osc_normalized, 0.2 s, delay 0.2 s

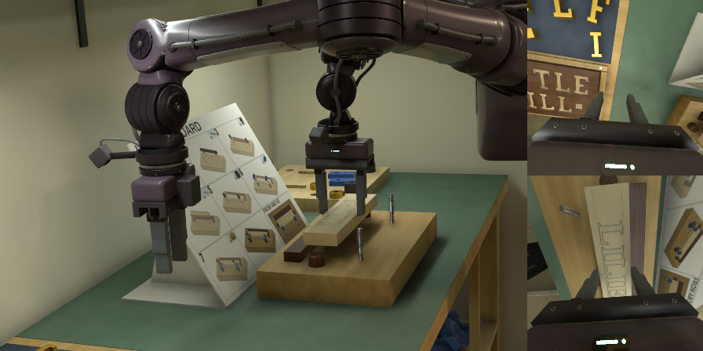R 374 6 105, 0 0 -100, 100 -7 0, 58. L 516 420 145, 0 0 -100, 0 -100 0, 42. Base. Camera 31 1461 514, 31 -92 -22, -95 -30 -6

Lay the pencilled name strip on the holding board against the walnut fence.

[0.001, 0.001, -0.028, 0.000, 0.000, 0.000, 0.13, 0.000, 0.000, 0.000, 0.000, 0.000, 0.000, 0.24, 0.000, 0.000, 0.000]
